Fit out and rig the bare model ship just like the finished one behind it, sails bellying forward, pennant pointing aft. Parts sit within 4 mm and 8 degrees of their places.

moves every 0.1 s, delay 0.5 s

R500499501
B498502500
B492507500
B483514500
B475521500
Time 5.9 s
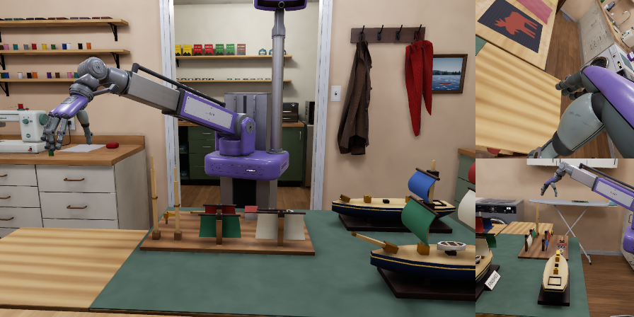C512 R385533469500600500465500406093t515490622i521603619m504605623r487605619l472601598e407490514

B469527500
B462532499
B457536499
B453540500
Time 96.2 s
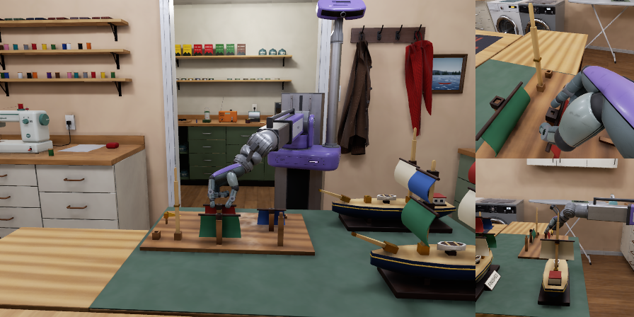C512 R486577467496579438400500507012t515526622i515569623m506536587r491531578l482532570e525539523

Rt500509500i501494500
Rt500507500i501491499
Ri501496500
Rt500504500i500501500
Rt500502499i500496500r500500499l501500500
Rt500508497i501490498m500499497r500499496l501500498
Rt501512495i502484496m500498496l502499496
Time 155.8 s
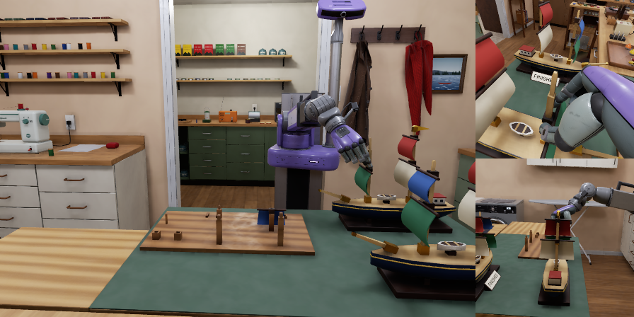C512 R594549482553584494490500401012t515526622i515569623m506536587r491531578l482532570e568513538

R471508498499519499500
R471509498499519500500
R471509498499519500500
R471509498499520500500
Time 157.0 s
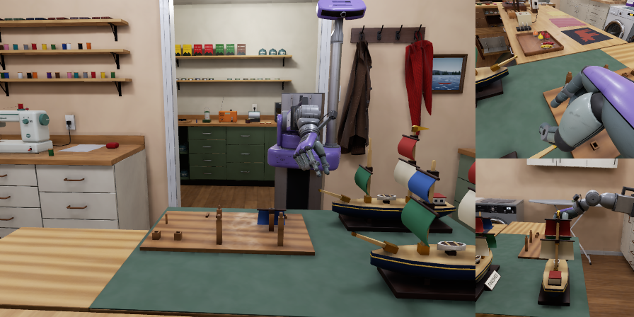C512 R558557477537581455424499435012t515526622i515569623m506536587r491532578l482532570e562522545

R472510497499519499500
R473509496499519499500
R473510496499519500500
R475511496500518500500
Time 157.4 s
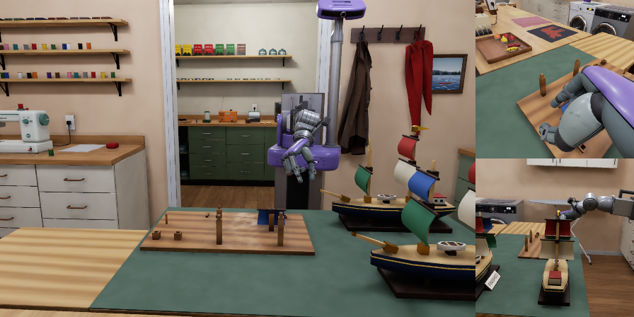C512 R546561476523581446409499459012t515526622i515569623m506536587r491532578l482532570e561526541

R479510495500515500500
R484509494500511500500
R490509494500507500500
R495509495
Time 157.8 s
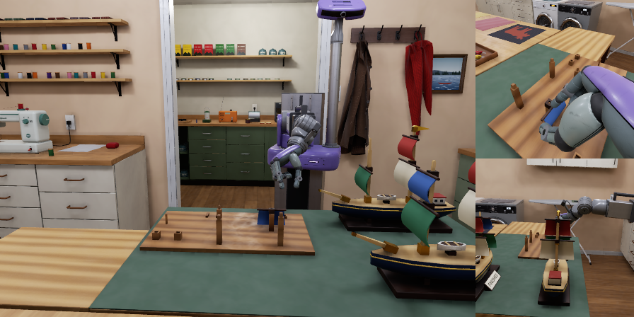C512 R534565474508580440401500486012t515526622i515569623m506536587r491532578l482532570e559530535

R498506496
hold
hold
hold
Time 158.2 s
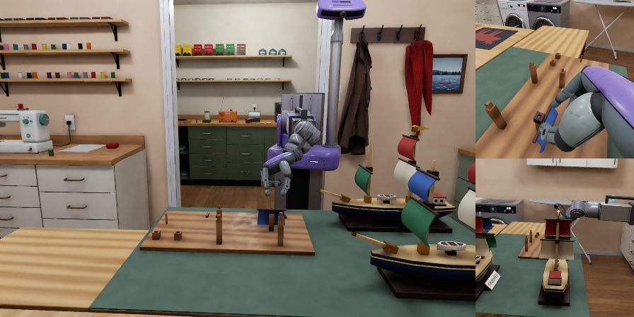C512 R525570471496579439400500506012t515526622i515569623m506536587r491532578l482532570e558533528

R499502499499500500500
R499506496
R499511493
R499513491499500500500
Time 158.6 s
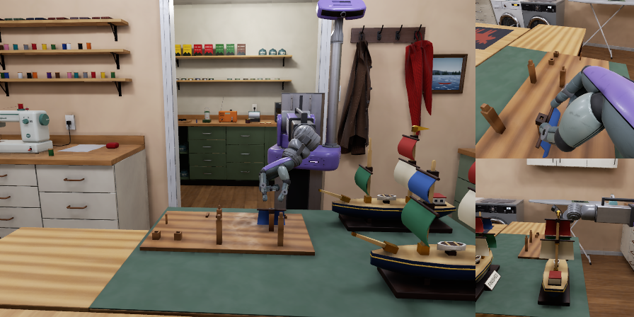C512 R524573470496580440400500507012t515526622i515569623m506536587r491532578l482532570e557535526

R499511491
R499508494
hold
hold
R499498501
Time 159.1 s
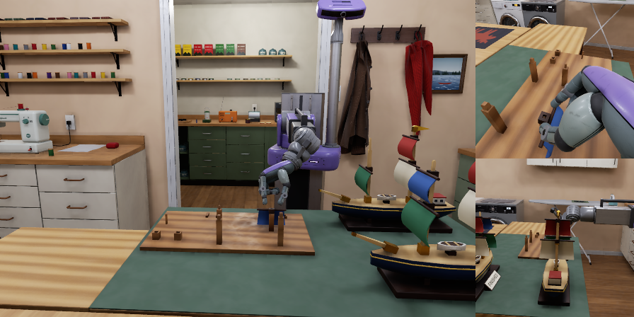C512 R524576467495579439400500507012t515526622i515569623m506536587r491532578l482532570e557539523

hold
R499499501
hold
Rt500503500i500497500
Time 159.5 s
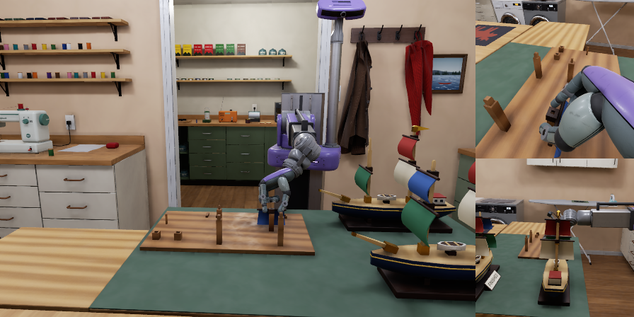C512 R524579465495579438400500507012t515526622i515569623m506536587r491532578l482532570e557541522

Rt500507500i501493499
Rt500510500i501491499
Rt500502500i500498500
Rt500504498i500495499m500499498r500499497l500500499
Rt501508496i502490498m500498496r500499496l501499496
Rt501514495i502484496m500498496r500499496l502499496
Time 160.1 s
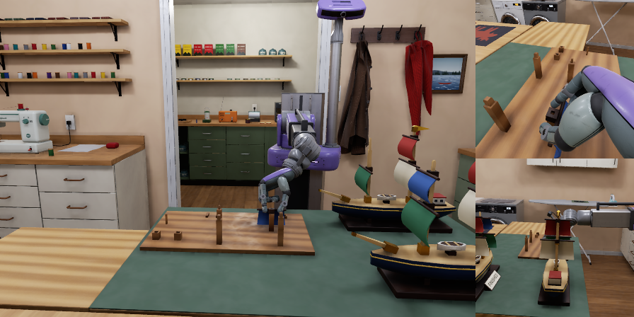C512 R524579465495579438400500507008t515528622i515566623m506536587r491532578l482532570e557541522

Ri502485496m500498496r500499496l502500496
Rt501512496i502485496m500498496r500499496l501500496
Rm500498496r500499496l501499496
Rm501499496r500499496l501499496
